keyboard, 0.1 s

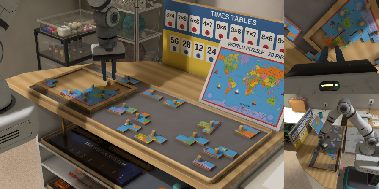R -121 604 1383, 0 100 0, -98 0 -21, 22. Base. Camera 667, 0 44 90, 100 0 0

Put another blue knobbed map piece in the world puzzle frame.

> d11 r3 s4 q4
